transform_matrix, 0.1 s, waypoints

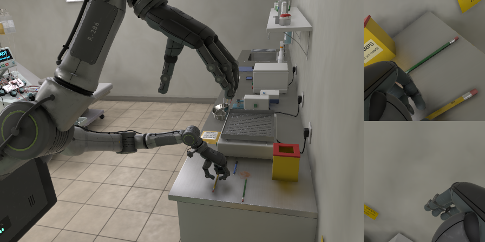R 709 23 1567, 0 0 -100, 100 0 0, 114, tips 18 -13 147, 25 124 148, 5 125 149, -15 125 145, -33 123 122. L 624 643 918, 0 0 -100, -100 -5 0, 6, tips 21 -38 127, 22 -73 130, 8 -52 88, -12 -48 79, -26 -46 71. Camera 854 -536 1747, -28 87 -40, 96 27 -7
right matrix: -0.001 1.000 -0.002 0.709 1.000 0.001 -0.002 0.023 -0.002 -0.002 -1.000 1.567; gripper: 0.114; thumb: 0.018 -0.013 0.147; index: 0.025 0.124 0.148; middle: 0.005 0.125 0.149; ring: -0.015 0.125 0.145; little: -0.033 0.123 0.122
left matrix: 0.046 -0.999 0.002 0.624 -0.999 -0.046 -0.001 0.643 0.001 -0.002 -1.000 0.918; gripper: 0.006; thumb: 0.021 -0.038 0.127; index: 0.022 -0.073 0.130; middle: 0.008 -0.052 0.088; ring: -0.012 -0.048 0.079; little: -0.026 -0.046 0.071

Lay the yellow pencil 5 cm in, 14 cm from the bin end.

right matrix: -0.001 1.000 -0.001 0.710 1.000 0.001 -0.001 0.023 -0.001 -0.001 -1.000 1.567
left matrix: 0.046 -0.999 0.003 0.623 -0.999 -0.046 -0.001 0.643 0.001 -0.003 -1.000 0.905; thumb: 0.021 -0.039 0.127; index: 0.021 -0.073 0.129; middle: 0.008 -0.052 0.087; little: -0.025 -0.046 0.070
